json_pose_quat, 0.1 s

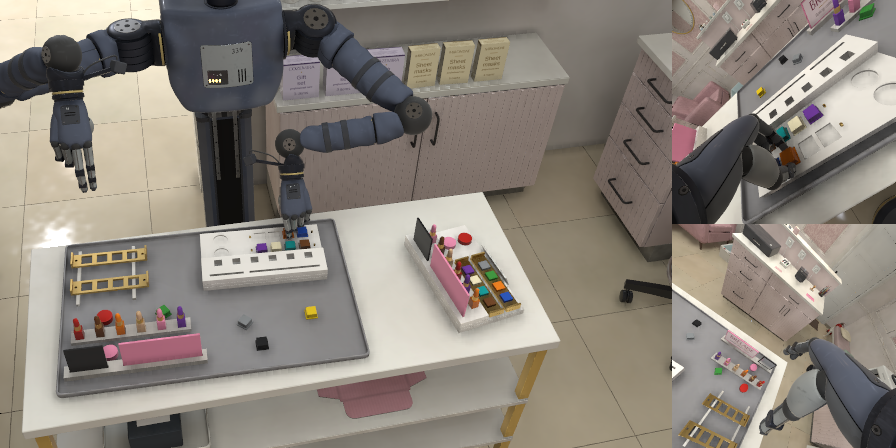R 502 -325 409, 0 0 -100, 100 0 0, 96, tips 15 -12 123, 23 106 124, 6 106 125, -10 40 69, -21 38 64. L 391 104 36, 1 0 -100, -100 7 -1, 9, tips 15 -31 124, 15 -65 125, 6 -45 62, -10 -42 56, -22 -42 51. Base. Camera 1764 -155 1468, -68 19 -71, 22 97 5
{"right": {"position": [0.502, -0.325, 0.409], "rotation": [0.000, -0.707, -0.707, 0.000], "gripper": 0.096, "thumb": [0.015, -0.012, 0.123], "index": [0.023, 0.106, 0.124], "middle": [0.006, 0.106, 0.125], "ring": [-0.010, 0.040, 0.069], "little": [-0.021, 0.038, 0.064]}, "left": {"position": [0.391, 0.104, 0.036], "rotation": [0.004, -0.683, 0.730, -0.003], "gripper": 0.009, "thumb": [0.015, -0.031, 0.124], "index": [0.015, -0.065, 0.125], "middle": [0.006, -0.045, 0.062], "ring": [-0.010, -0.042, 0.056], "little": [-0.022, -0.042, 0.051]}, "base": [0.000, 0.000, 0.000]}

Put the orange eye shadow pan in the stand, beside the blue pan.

{"right": {"thumb": [0.015, -0.008, 0.124], "index": [0.023, 0.099, 0.125], "middle": [0.006, 0.102, 0.125], "ring": [-0.010, 0.040, 0.066], "little": [-0.021, 0.039, 0.059]}, "left": {"gripper": 0.000, "thumb": [0.016, -0.040, 0.122], "index": [0.016, -0.055, 0.123], "little": [-0.021, -0.042, 0.050]}}
